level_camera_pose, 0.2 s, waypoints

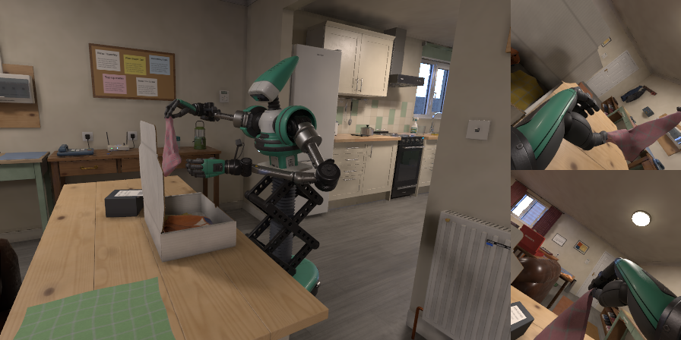R -389 42 1291, -61 61 -50, -49 -79 -38, 0, tips 14 46 123, 21 52 126, 5 48 125, -12 47 122, -28 49 109. L -251 218 1165, -84 0 55, 55 0 84, 42, tips 15 -18 125, 21 -75 125, 4 -75 125, -13 -76 122, -28 -77 109. Base. Camera 1205, 1 21 98, 100 -3 0
R403510573439561450451421462000t500500500i500500500m500500500r500500500l500500500 L437554541416500555555500584042t500500500i500500500m500500500r500500500l500500500 B500500500

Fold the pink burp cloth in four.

R403511573439565455445424466000t506533481i498477488m500490494 L438555543416500554554500584042r500501500
